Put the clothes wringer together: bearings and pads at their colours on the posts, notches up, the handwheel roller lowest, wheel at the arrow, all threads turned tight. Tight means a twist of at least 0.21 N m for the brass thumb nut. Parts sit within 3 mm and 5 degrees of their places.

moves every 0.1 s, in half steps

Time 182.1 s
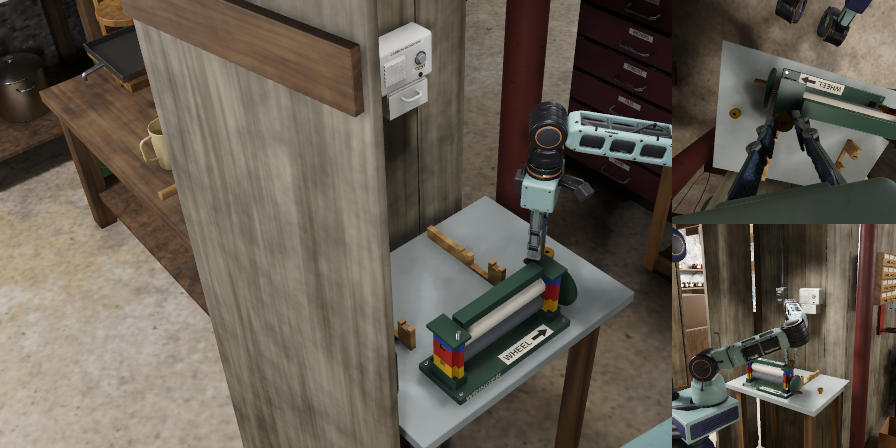C541 R580790563500600500461500408029e662736538

R499500497499596502500
R499500497500612500500e501470487
R499500497500612500500
R499500497499614502500e500466484
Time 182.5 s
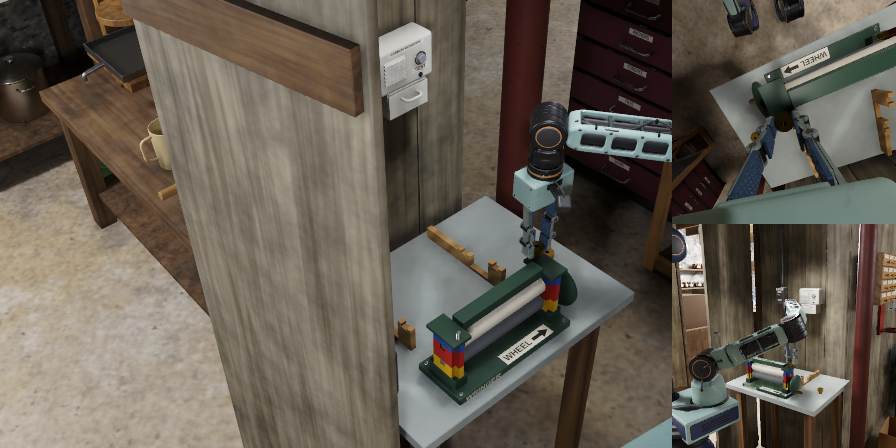C541 R580790563500600500408500461029e663730535

R499500497499614502500
R499500497500612500500e495464484
R499500497498614499500
R499500497499614502500
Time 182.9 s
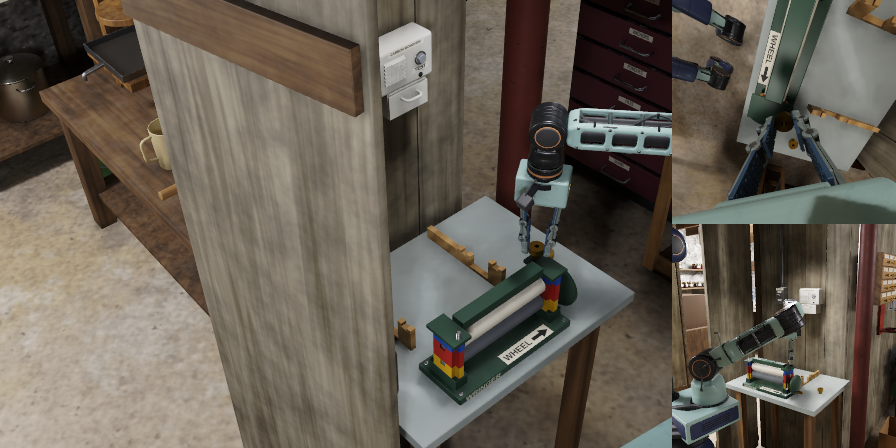C541 R580790563500600500410500544029e662722532

R499500497499616502500e490460476
R499500497500612500500
R499500497500612500500e486462476
R499500497500614500500
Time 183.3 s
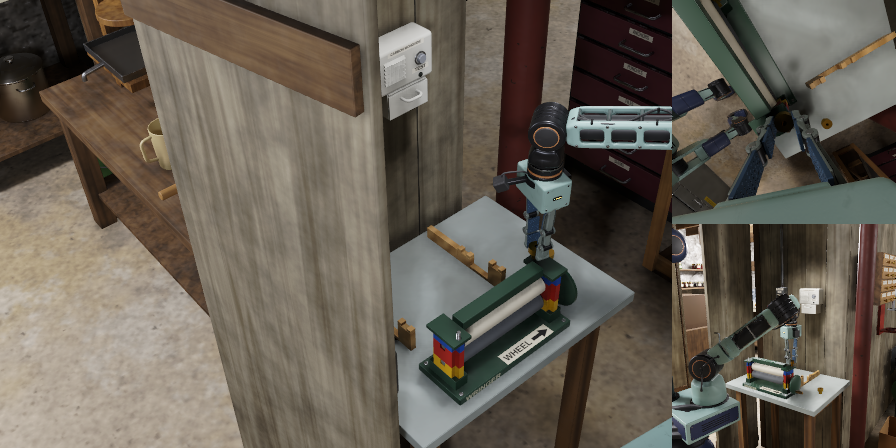C541 R580790563500600500475500597029e659713526

R499500497499612502500
R499500497499612502500e480462475
R499500497498614499500
R499500497498612499500e473464474
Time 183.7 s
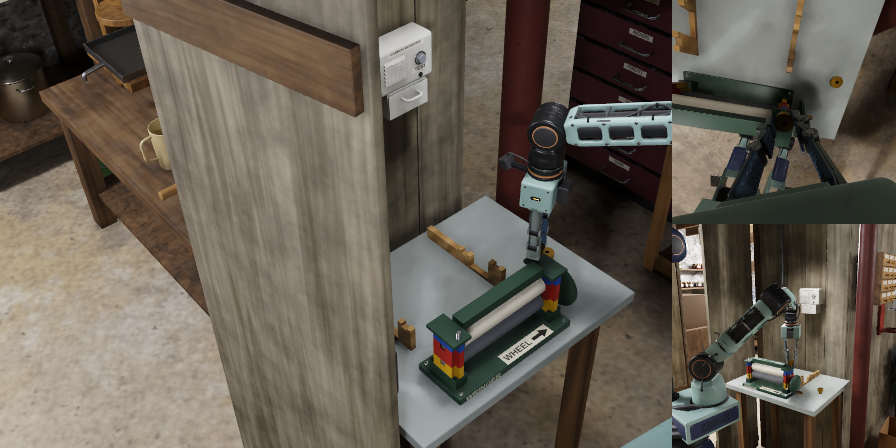C541 R580790563500600500556500583029e655704520

R499502497500614500500
R501502498500614500500e473468471
R501502498500612500500
R501502498500612500500e472472473
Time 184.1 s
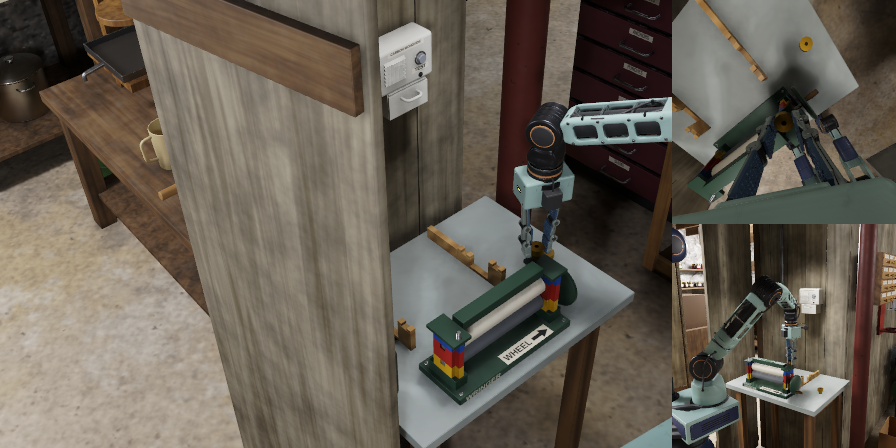C541 R580790563500600500598500522029e649697514

R501502498500612500500
R501502498500612500500
R501502498500612500500e472482475
R501502498500612500500
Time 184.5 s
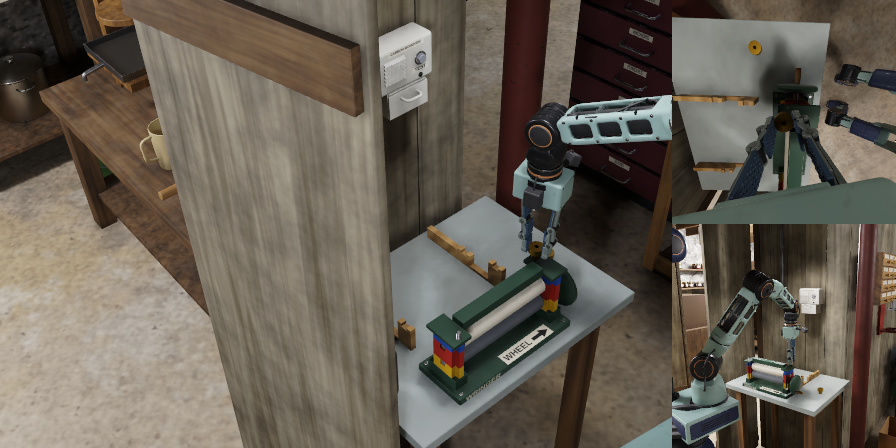C541 R580790563500600500581500441029e642692508

R501502498500612500500
R501502498500614500500e474486481
R501502498500612500500
R501502498500610500500
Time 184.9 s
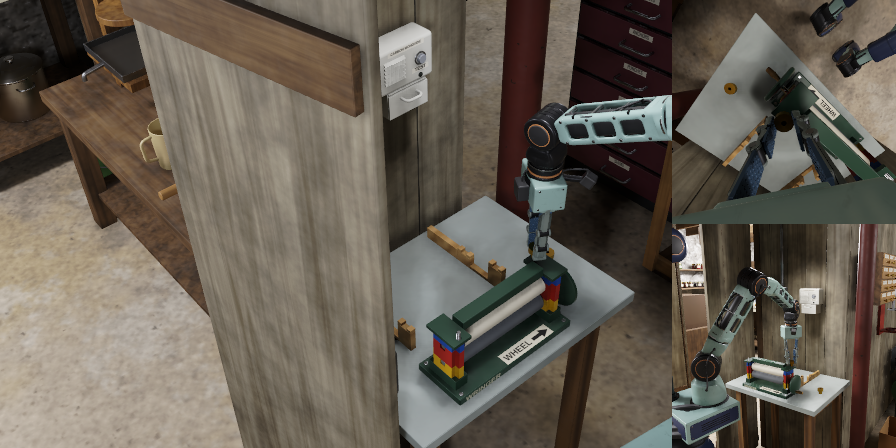C541 R580790563500600500498500400029e637689503

R501502498498604499514e480492487
R501502498498566499500
R501502498500522500500
R500500500500504500500
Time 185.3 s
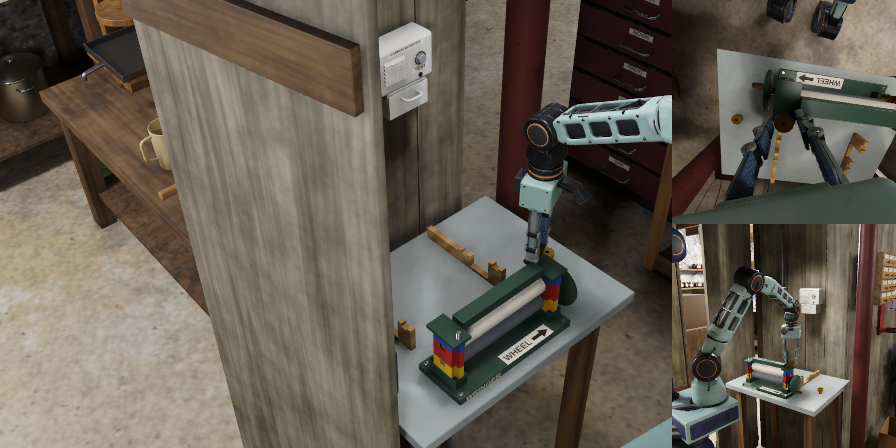C541 R580790562500600500450500413043e634687501

hold
hold
R500500500500454500500
R500500500500410500500
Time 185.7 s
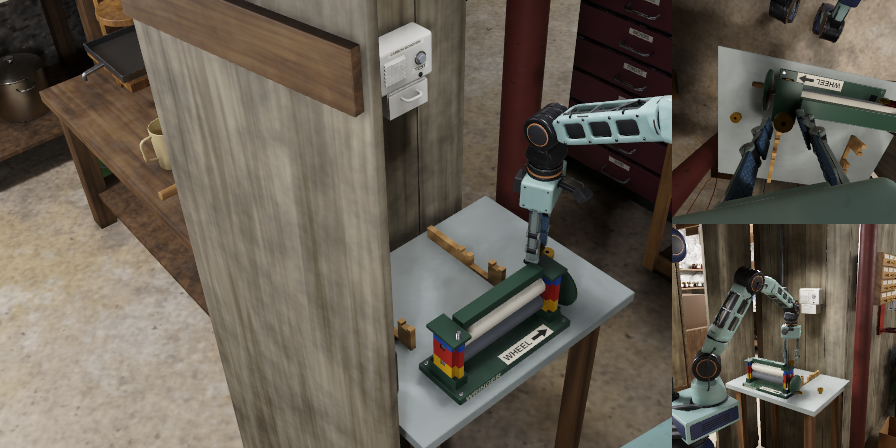C541 R580790562500600499462499407043e634688502

R502500501500396500500e523510515
R500500500500396500500
R500500500500394500500e526512519
R500500500500394500500
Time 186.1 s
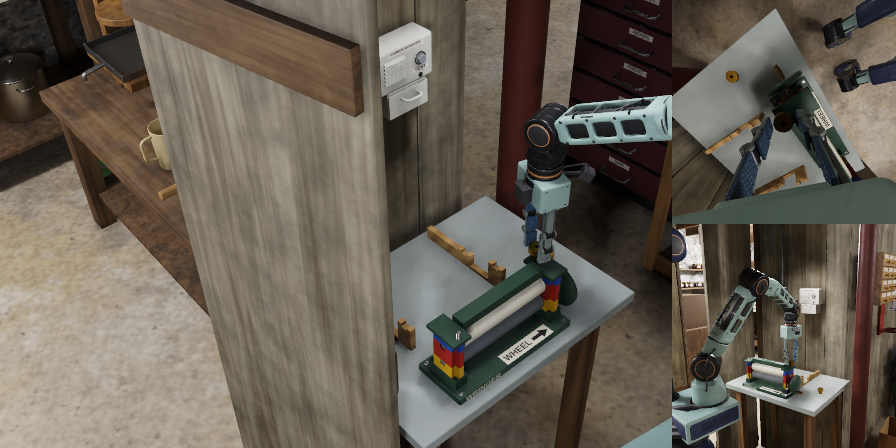C541 R580790562500600499540499409043e639690506

R502500501500396500500e528516520
R500500500500396500500
R500500500500394500500e529520525
R498500499500394500500
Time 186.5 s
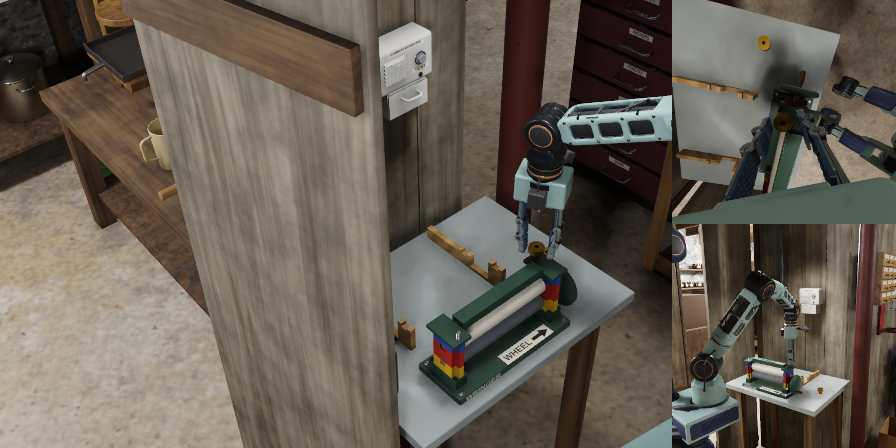C541 R580790562500600500594500465043e645694510

R500500500500396500500e528526527
R500500500500396500500
R500500500500396500500
R500500500500392500500e526532531
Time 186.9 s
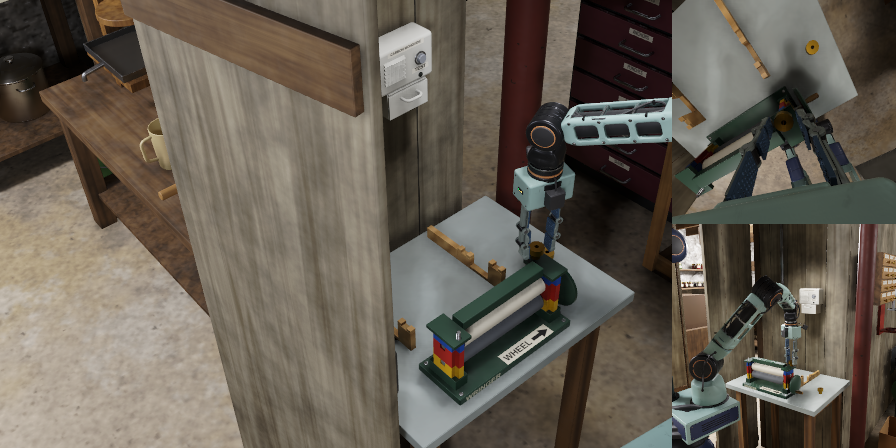C541 R580790562500600500590500543043e651699515

R500500500500394500500
R499500502500404500500e521534528
R498500499500440500500
R500500500500480500500
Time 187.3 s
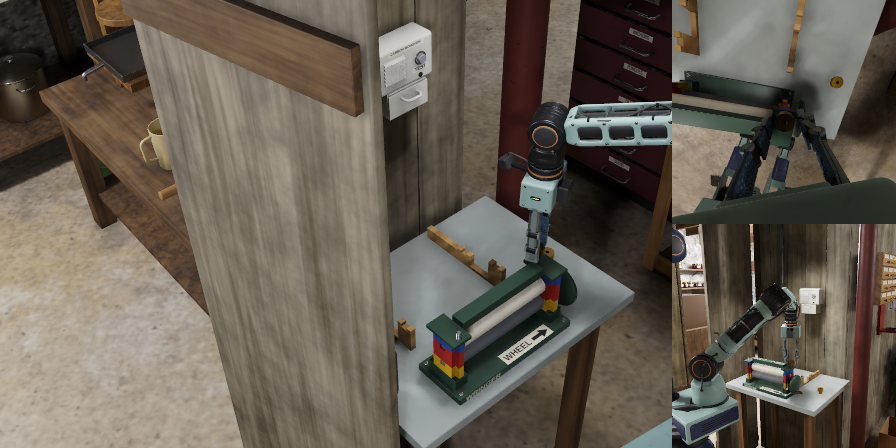C541 R580790562500600500545500589043e656706521

hold
R500500500500500500460
R500500500498500499460
R500500500500500500460
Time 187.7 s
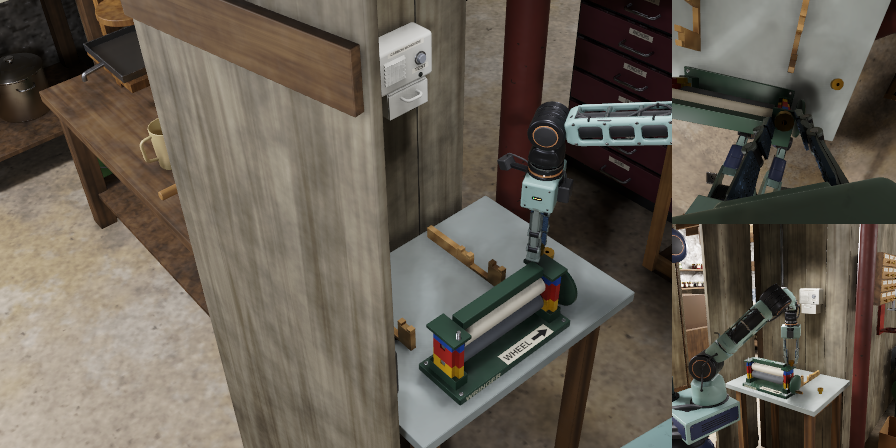C541 R580790562500600499543501590033e656706521

R500500500500502500467
hold
hold
hold
hold
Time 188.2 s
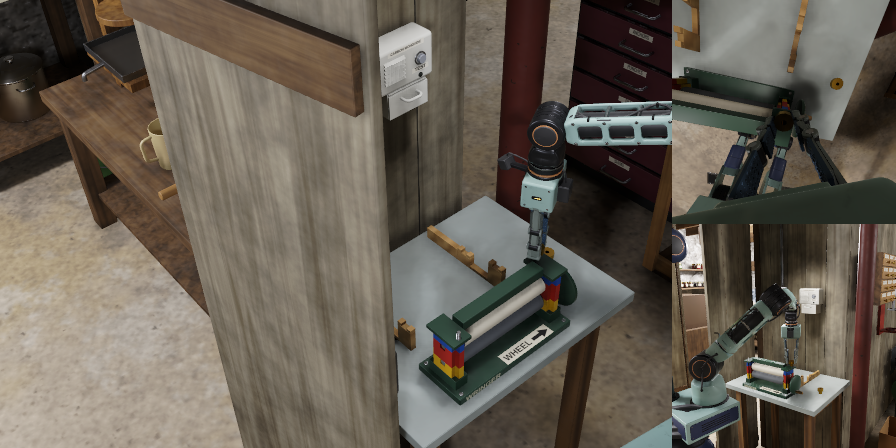C541 R580790563500600500544500590029e656706521

R498500499500544500500
R498500499500588500500e479472479
R498502499500602500500
R500502500500604500500e473470474
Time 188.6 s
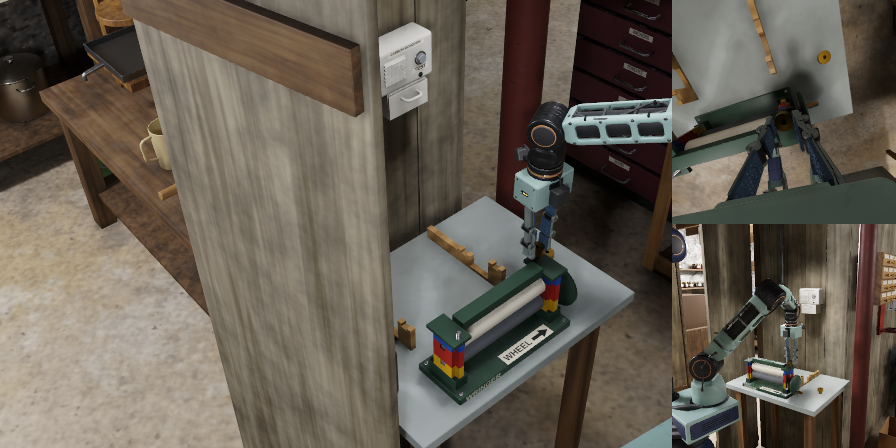C541 R580790562500600500588500548029e652701517

R500502500500604500500
R500502500500606500500e473474474
R500502500500604500500
R501502498500606500500
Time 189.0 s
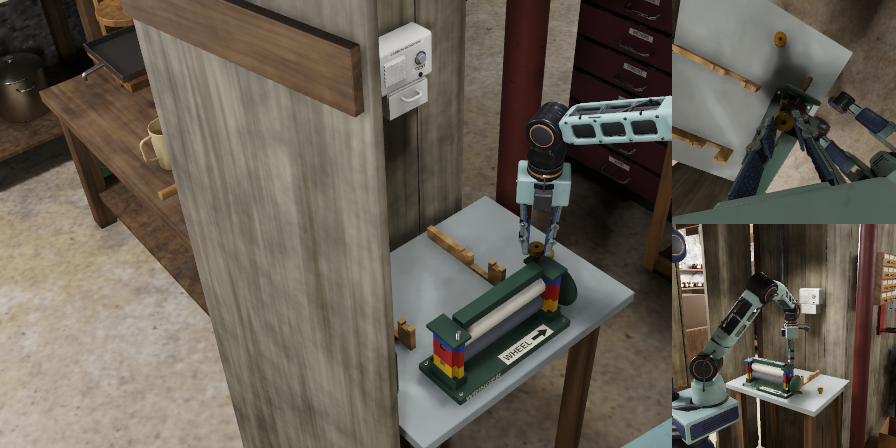C541 R580790562500600500595500470029e646695511

R501502498500604500500e473480478
R501502498500600500500
R501502498500594500500
R501502498498582499500e480490487
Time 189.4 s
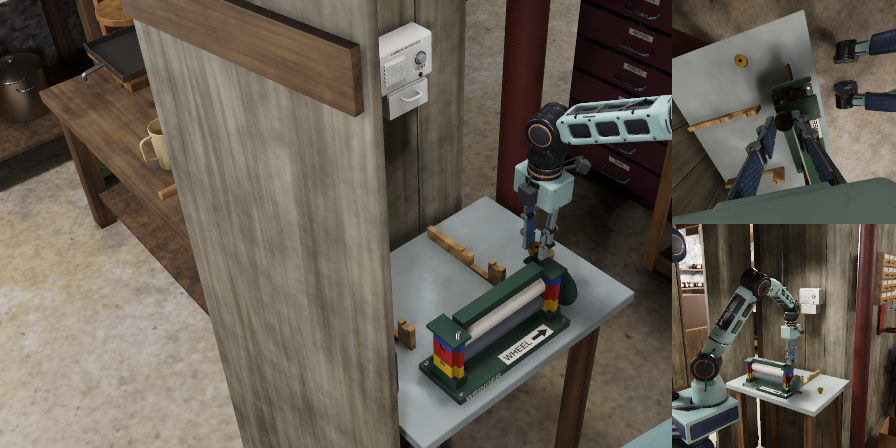C541 R580790562499600500550500414029e640690506

R501502498498576499500
R501502498498574499500
R503502499499576497500e485494489
R503502499498572499500
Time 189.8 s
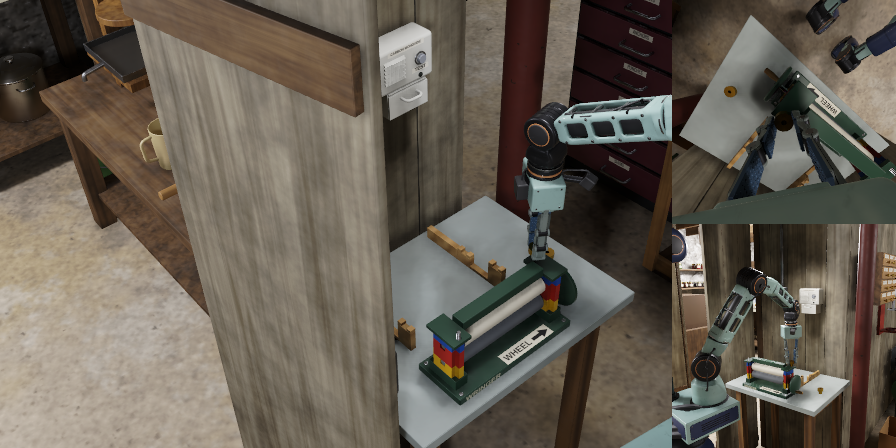C541 R580790563500600500496500400029e637689503

R503502499500544500500
hold
hold
R501502498499500497514
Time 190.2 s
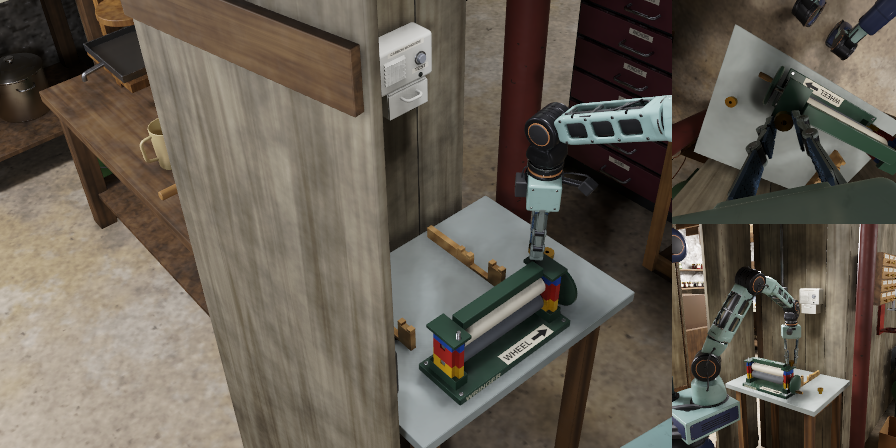C541 R580790563499600500483500402029e636688502

hold
hold
hold
R500500500500492500500
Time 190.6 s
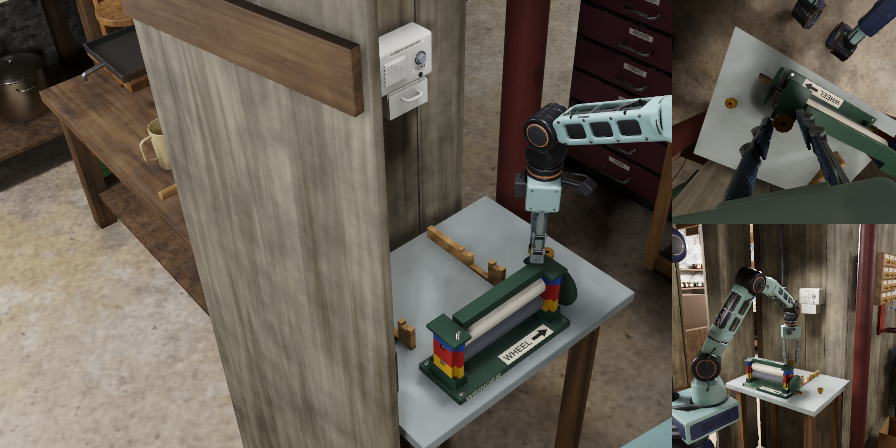C541 R580790562500600500483500401043e635688503

R500500500500456500500
R502500501500420500500e522508514
R500500500500404500500
R500500500500408500500
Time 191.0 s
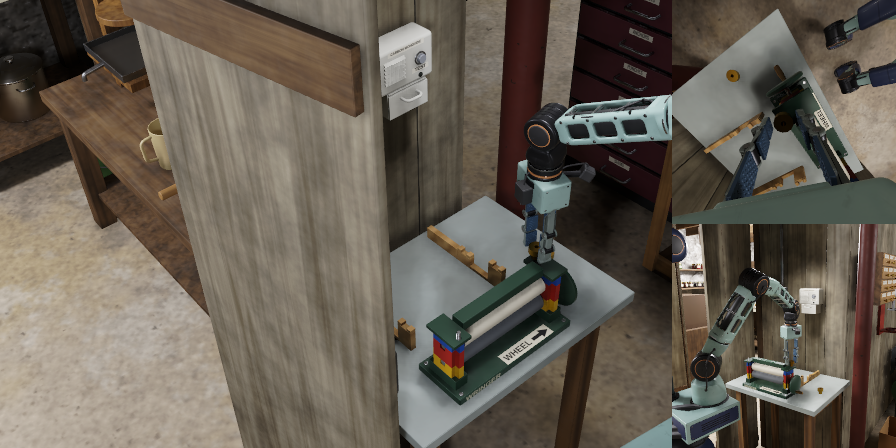C541 R580790562500600500541500409043e639690505

R500500500500444500500
R502500501500482500500
hold
R498500499500500500460
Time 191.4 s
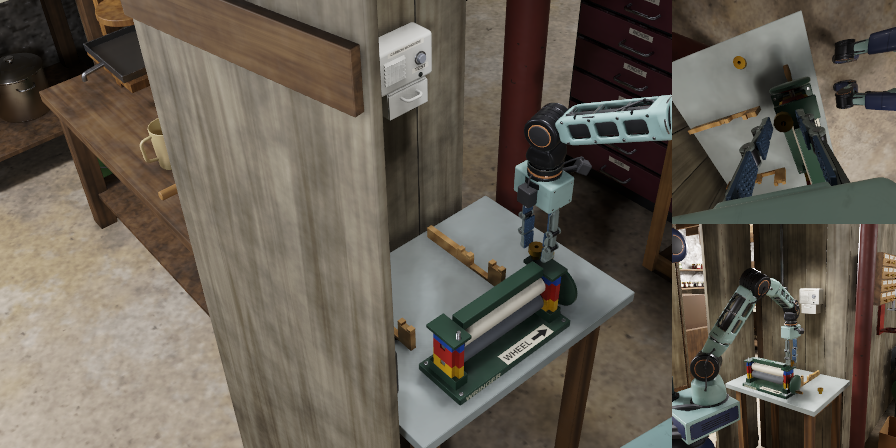C541 R580790562500600500555500417043e640690506

R500500500500500500460
R500500500500500500460
R500500500500502500462
hold
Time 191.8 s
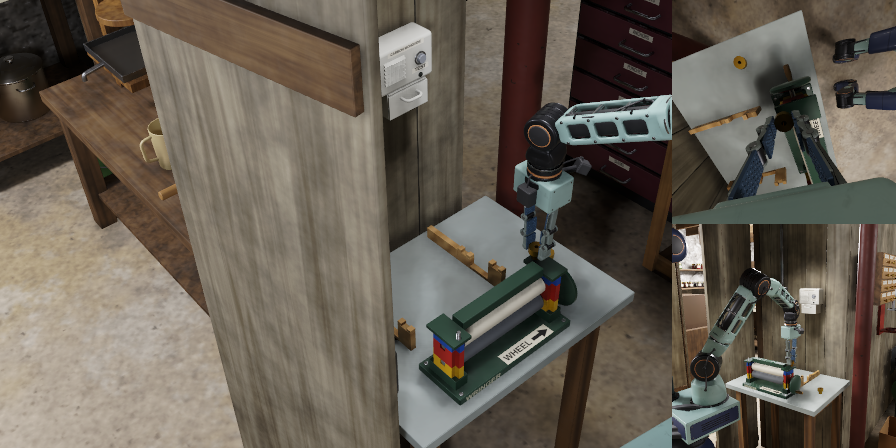C541 R580790563500600500555500417029e640690506

hold
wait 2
R501500498500524500500e500502500
R501500498500548500500
R501500498500558500500
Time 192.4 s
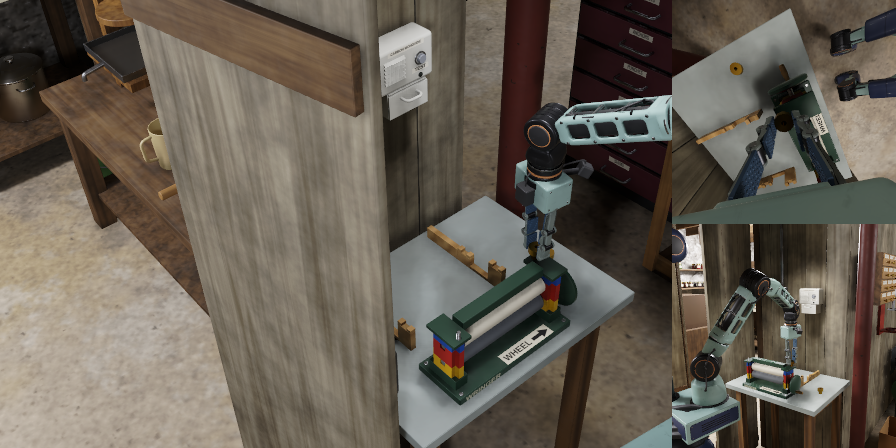C541 R580790563500600500540500408029e639690505

R501500498500560500500
R501500498500558500500
R501500498500554500500
R501500498500534500500
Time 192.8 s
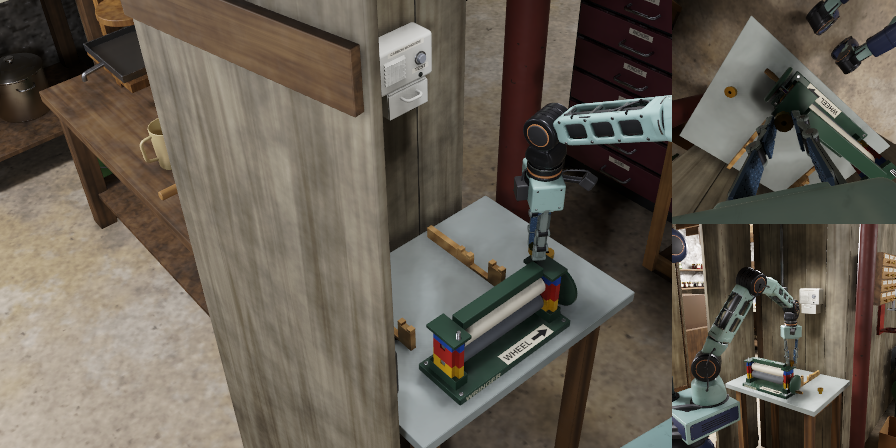C541 R580790563500600500498500400029e636689503

hold
hold
R501500498500500500514
hold
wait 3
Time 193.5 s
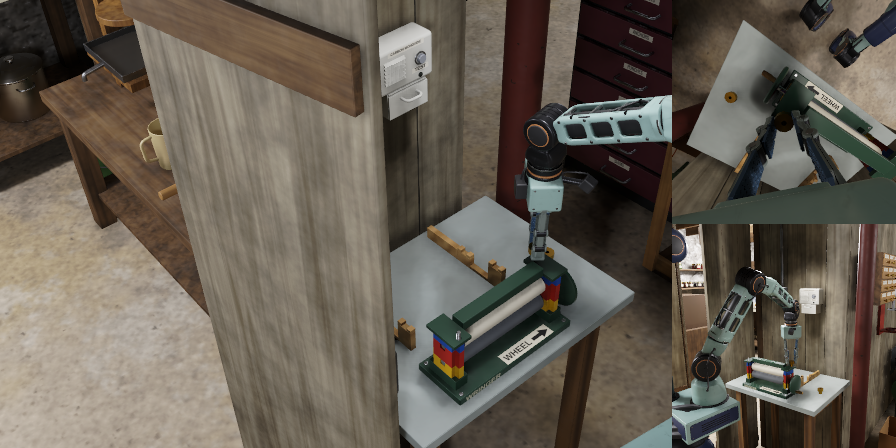C541 R580790563500600500493500400029e635688502

hold
hold
hold
R500500500500494500500
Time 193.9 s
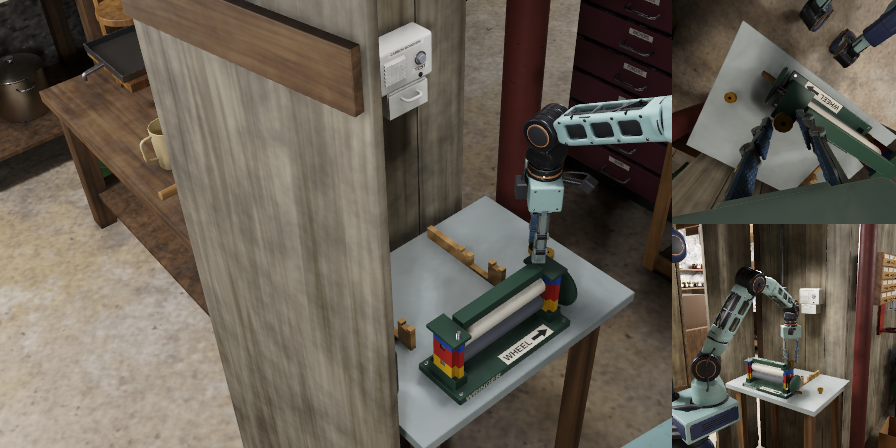C541 R580790562500600500493500400043e636688502

R500500500500458500500e516506513
R500500500500418500500
R501500503500400500500
R497500501498404499500e522516522
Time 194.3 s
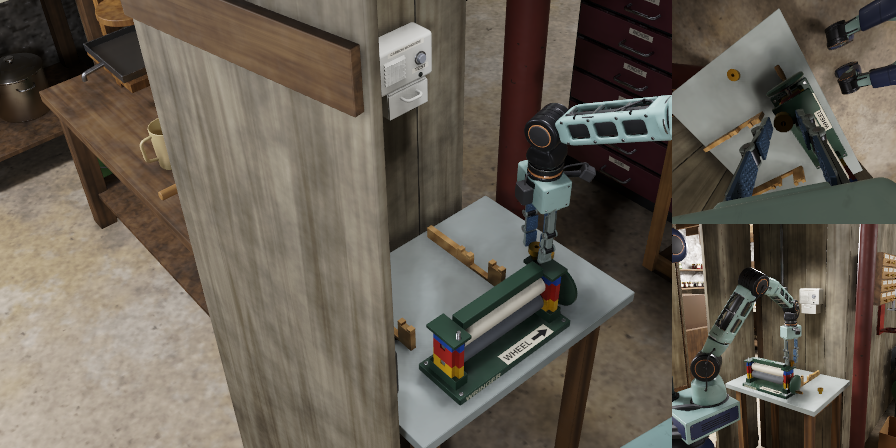C541 R580790562500600500543500410043e639690505

R500500500498440499500
R500500500
hold
R500500500500500500460
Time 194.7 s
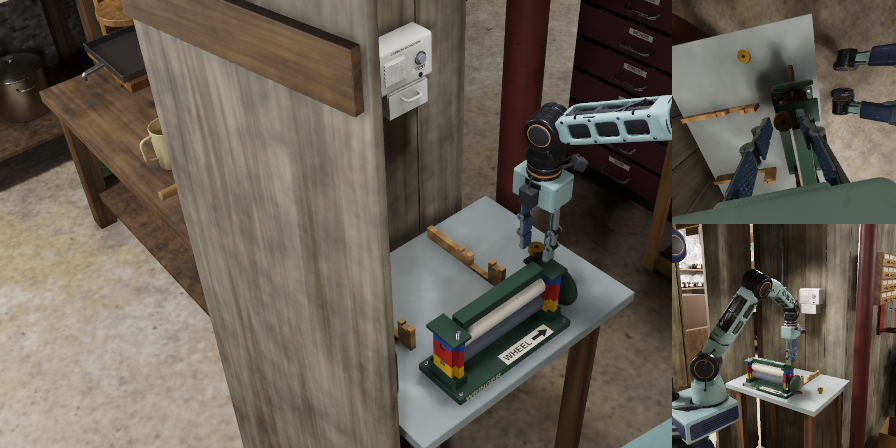C541 R580790562500600500565499424043e641691507

R502500501500500500460
R500500500500502500460
R500500500500502500466
R501500498
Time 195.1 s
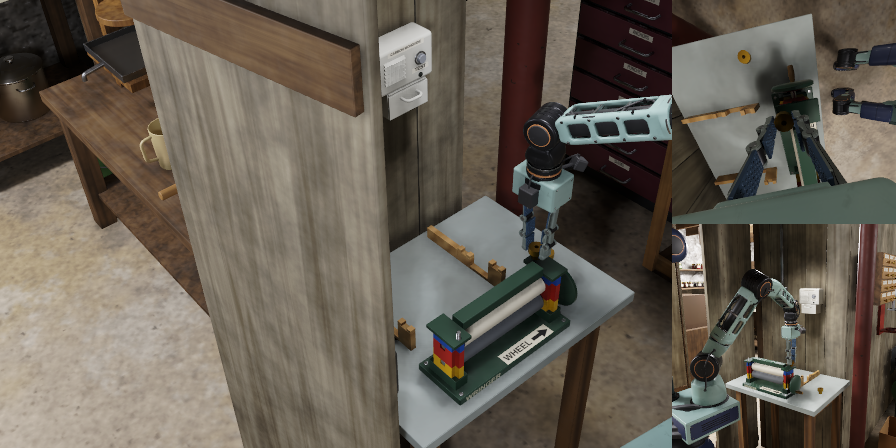C541 R580790563500600500565500424029e641691507

hold
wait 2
R501500498500524500500
R501500498500548500500
R501500498500558500500
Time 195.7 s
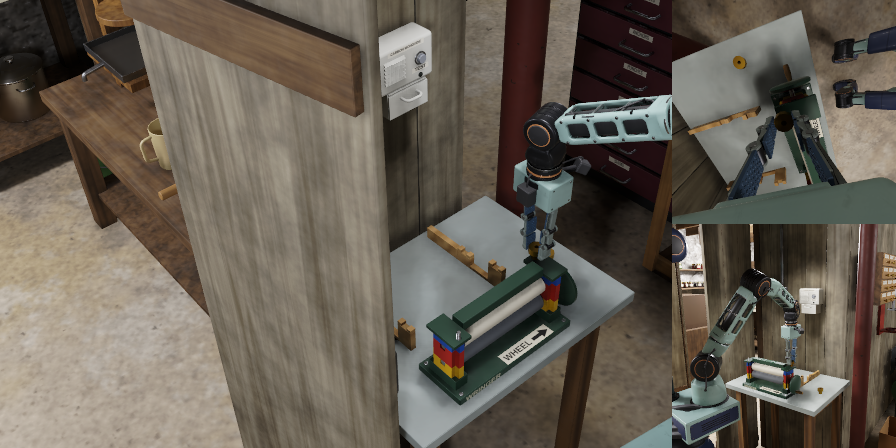C541 R580790563500600500555500417029e640690506

R501500498500558500500e490494490
R501500498500560500500
R501500498500556500500
R501500498500534500500
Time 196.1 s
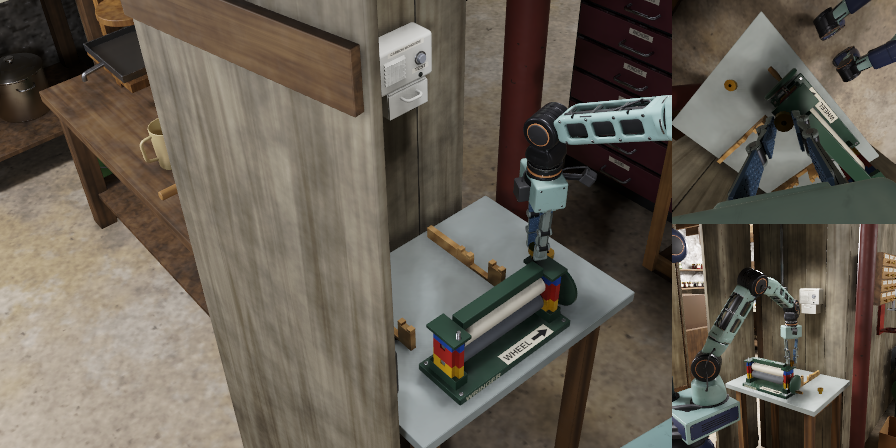C541 R580790563500600500510500400029e637689504

R501500498500512500500
hold
hold
R501500498500500500514
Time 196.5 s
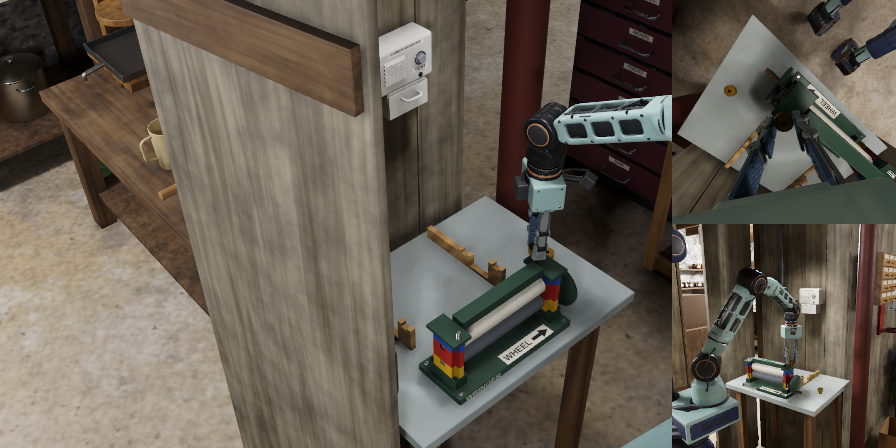C541 R580790563500600500505500400029e637689504

hold
hold
hold
R499500502500476500500
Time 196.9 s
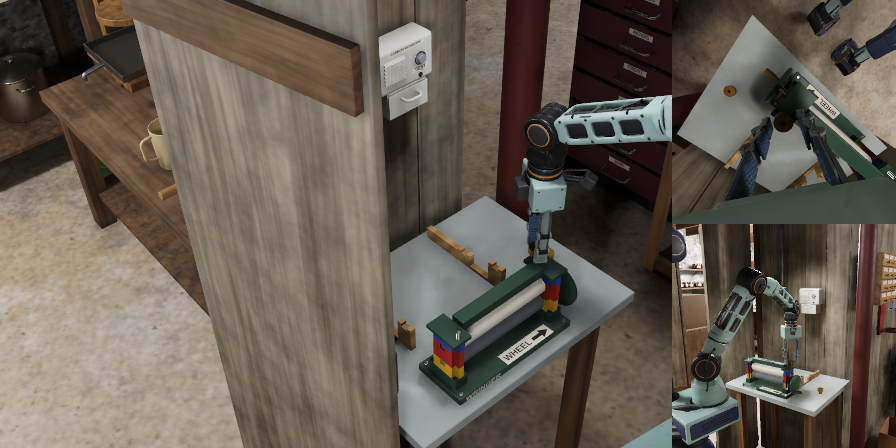C541 R580790562500600500507500400043e637689503

R499500502500430500500e519508515
R500500500500400500500
R500500500500390500500e529516521
R498500499500388500500
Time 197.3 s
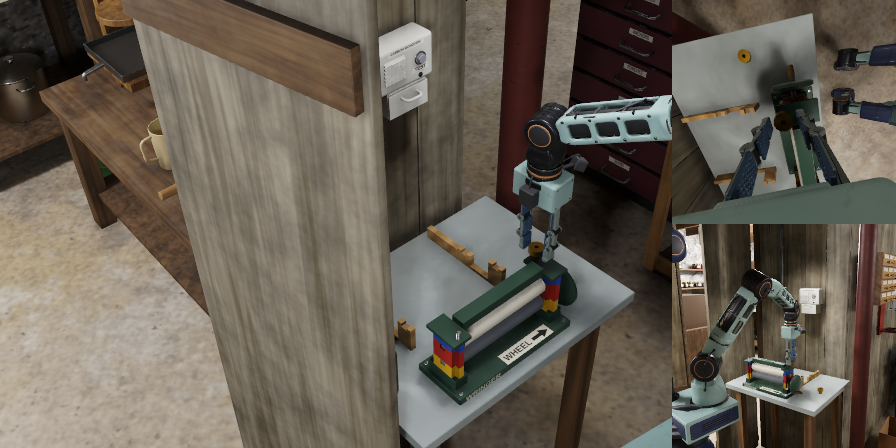C541 R580790562500600500566500424043e641691507

R500500500500390500500e529520525
R500500500500390500500
R500500500500388500500e530526528
R500500500500388500500
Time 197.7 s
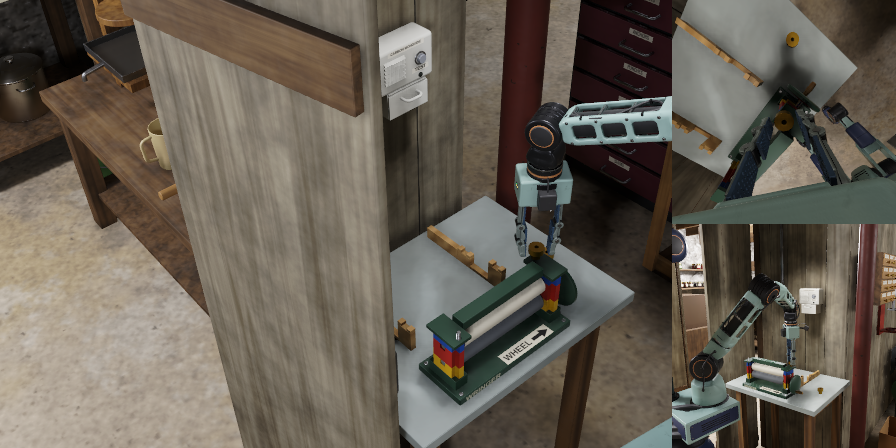C541 R580790562500600500600500509043e648696513

R500500500500390500500e529530530
R500500500500388500500
R500502500500388500500e525536532
R500502500500390500500
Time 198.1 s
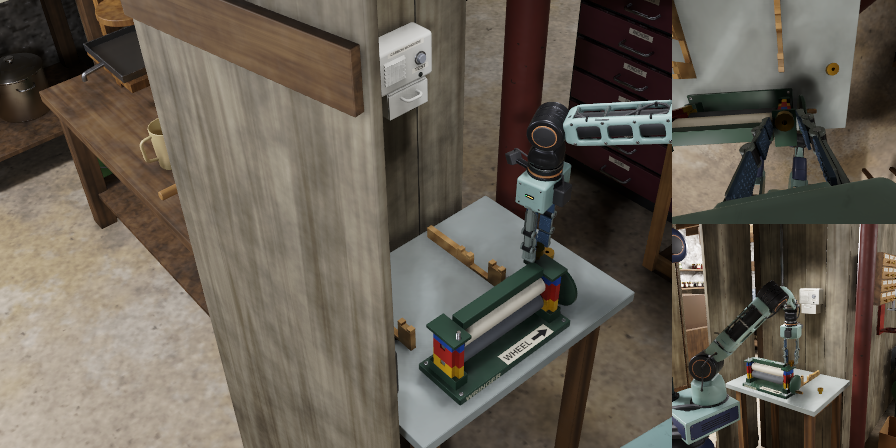C541 R580790562500600500558500581043e654703519

R500500500500390500500e520538530
R500500500501390498500
R500500500501388498500e516542529
R498500499500388500500
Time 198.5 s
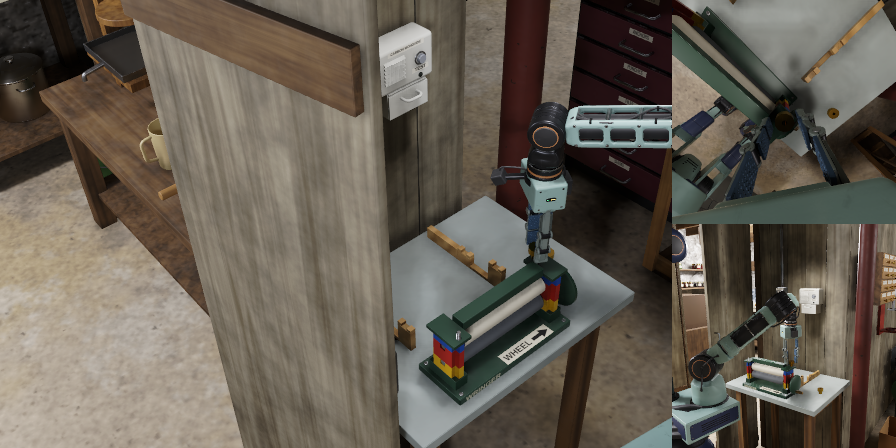C541 R580790562500600500479500598043e659711525

R500500500500390500500e514542528
R500500500500388500500
R500502500500388500500e508540523
R500502500501388498500
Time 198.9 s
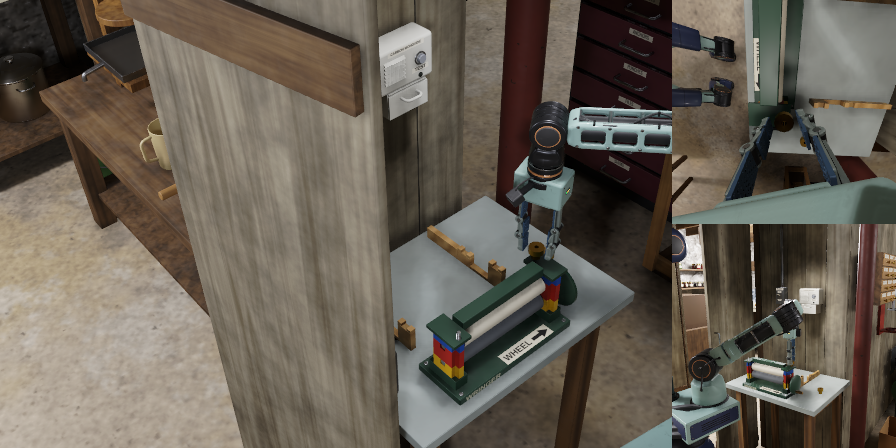C541 R580790562500600500418500557043e662720531

R500500500501390498500e504540521
R498500499500390500500
R500500500500390500500e503538520
R500500500500390500500
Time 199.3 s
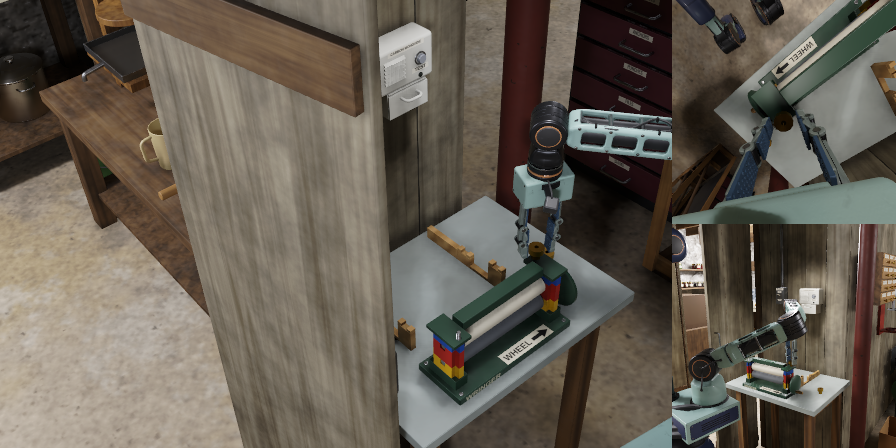C541 R580790562500600500406500467043e663729535

R500502500500388500500e498534515
R500500500500414500460
R500500500501458498460
R498500499500490500460
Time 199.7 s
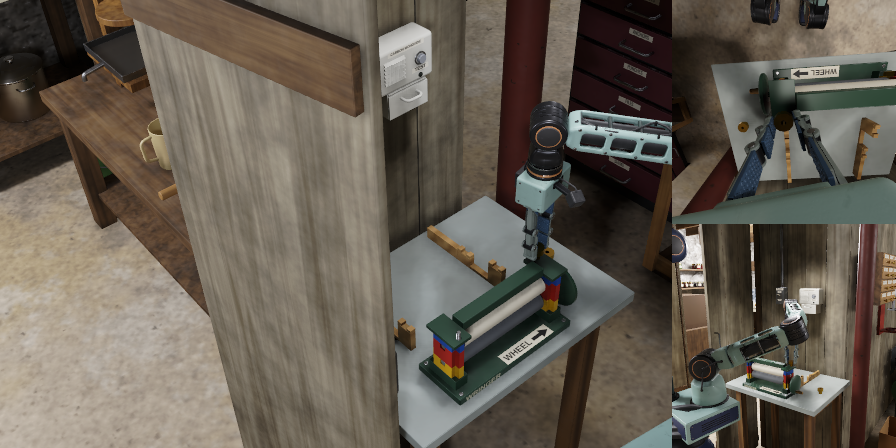C541 R580790563500600500434500425029e662734537

R500500500500500500468
R498500499
hold
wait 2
R498500499500550500500e500490496
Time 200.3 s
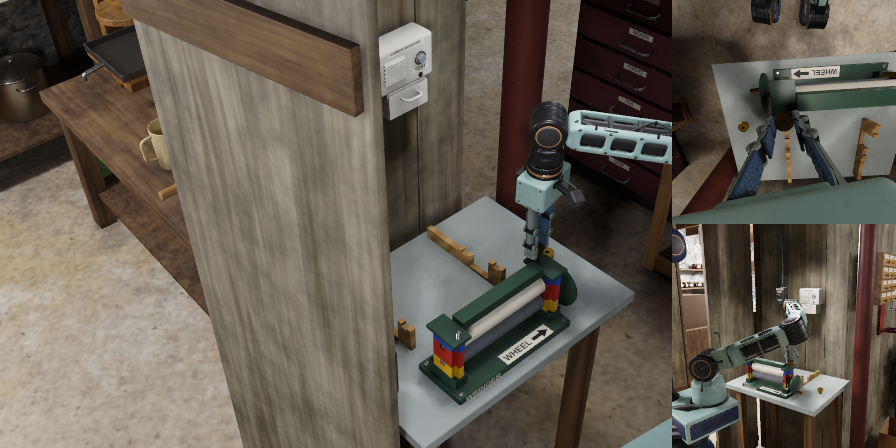C541 R580790563500600500430500429029e662734537

R498500499500598500500
R498500499500616500500e502466485
R498500499500614500500
R498500499500616500500e496462482
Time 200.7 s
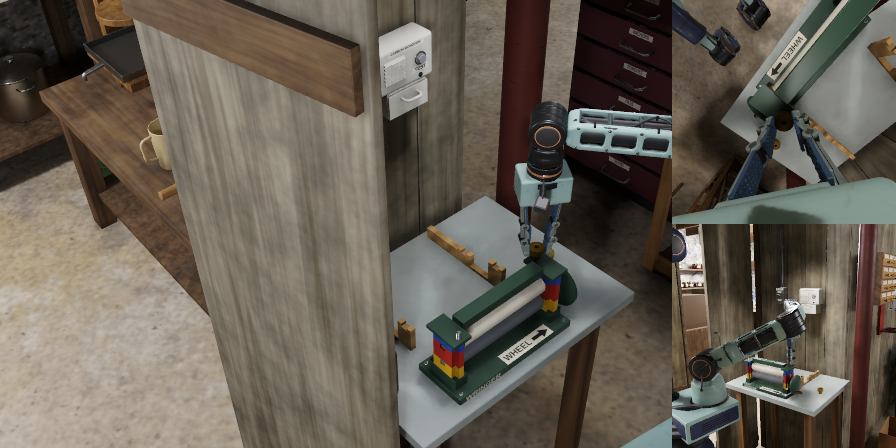C541 R580790563500600500400500507029e662727534

R498500499500616500500
R498502499500616500500e496462479
R498502499500616500500
R498502499500616500500e490460476
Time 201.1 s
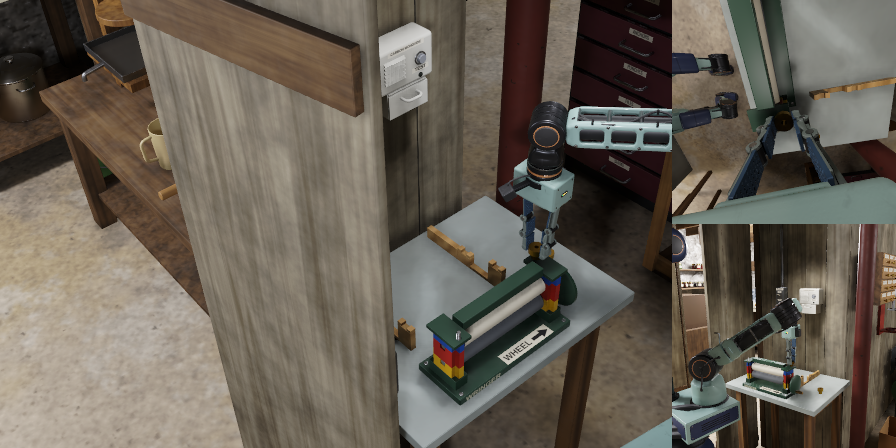C541 R580790563500600500442501581029e660718529

R498502499500616500500
R498502499500616500500e487460474
R498502499500614500500
R501502498500616500500e482460471
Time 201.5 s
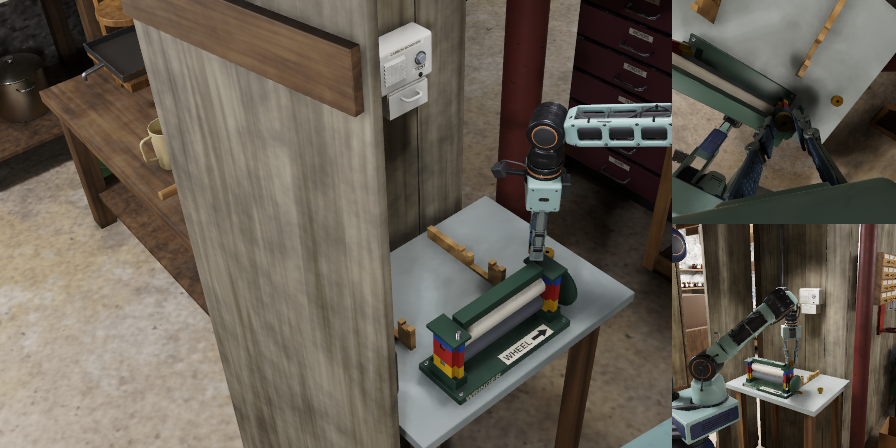C541 R580790563500600500514500599032e657709524

R501502498500618500500
R501500498500616500500e475464470
R501500498500618500500
R499500497500618500500e474466469
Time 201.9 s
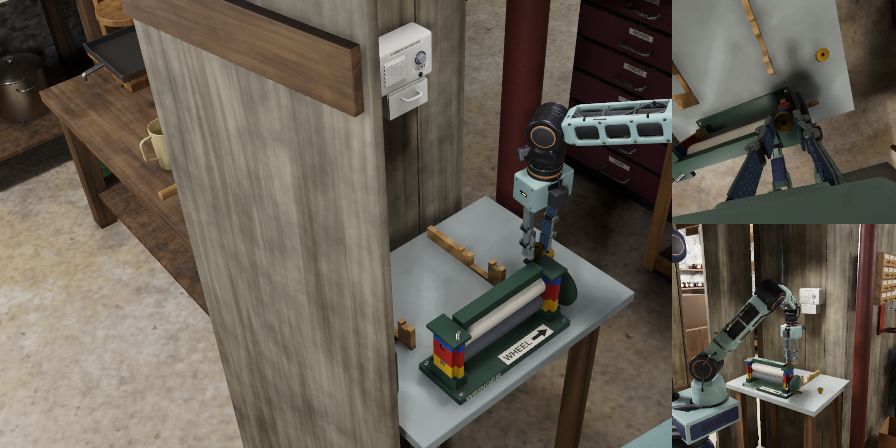C541 R580791562500600499585500552031e652701517

R498500499500618500500
R499500502500616500500
R500500500500616500500e470474472
R500500500501614498500
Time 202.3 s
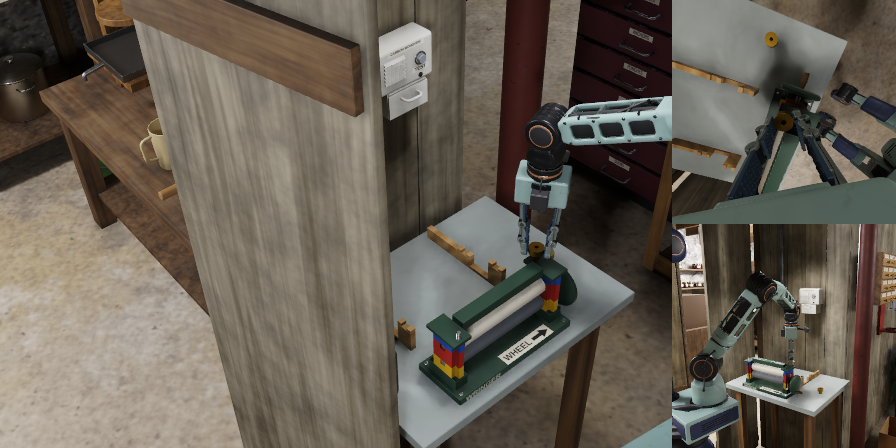C541 R580791562500600499590500457032e645694511

R502500501501616498500e471478474
R502500501501618498500
R502500501500616500500e474484476
R501500498500598500500
